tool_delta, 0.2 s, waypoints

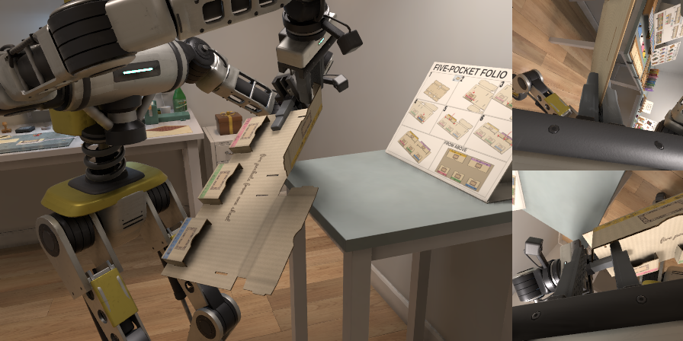R 91 107 734, 11 83 54, -59 50 -64, 30. L 35 186 796, -46 53 -72, -49 -82 -30, 1. Camera 1191, -2 33 95, 100 6 0

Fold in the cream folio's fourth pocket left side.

R498500470500500500500 L500500500500500500499
